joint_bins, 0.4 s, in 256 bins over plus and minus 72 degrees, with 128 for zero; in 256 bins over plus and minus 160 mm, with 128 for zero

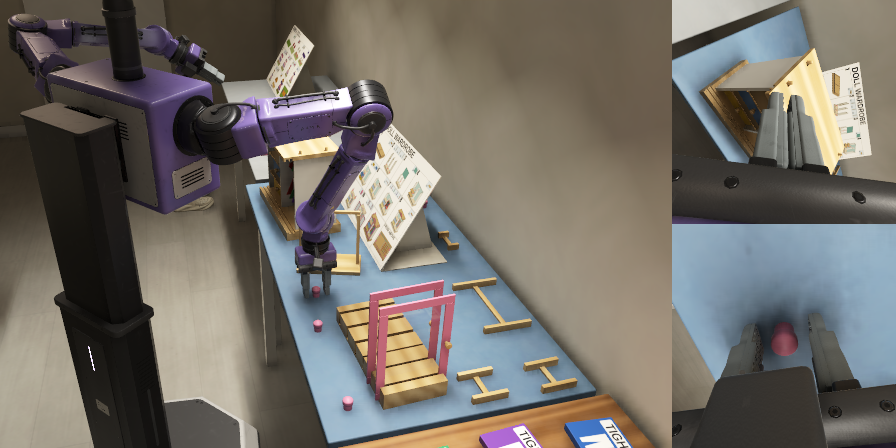R joints 111 48 6 126 -124 -34 50, 278 -314 16, 0 -1 -100, 78 -63 0, 42. L joints 149 72 28 113 -56 -32 -128, 575 267 384, 63 -50 -60, 9 -72 69, 4. Torso joints 828. Base. Camera -804 -1130 962, 72 50 -49, 58 -82 1

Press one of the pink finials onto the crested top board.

128 128 128 128 128 128 128 2 128 128 128 128 128 128 128 20 128 128 128 128
